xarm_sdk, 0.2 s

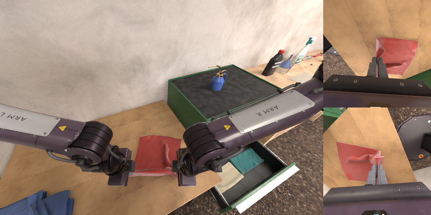R 326 -71 950, 20 9 -98, -98 1 -20, 4. L 326 127 952, 20 -10 -97, 98 0 20, 4. Base. Head 0 43. Camera 138 1 1476, 73 0 -69, 0 -100 0
right.set_servo_cartesian([326.2, -71.3, 950.5, -168.2, 4.9, -89.5])
right.set_gripper_position(27)
left.set_servo_cartesian([326.1, 127.1, 951.7, 168.4, 5.8, 88.6])
left.set_gripper_position(31)
base.move(0.0, 0.0, 0.0)
head.move(0.0, 43.1)

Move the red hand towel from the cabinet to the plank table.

right.set_servo_cartesian([304.7, -71.5, 929.4, -171.3, 4.9, -89.8])
right.set_gripper_position(16)
left.set_servo_cartesian([303.7, 127.7, 930.4, 171.5, 5.8, 88.9])
left.set_gripper_position(0)
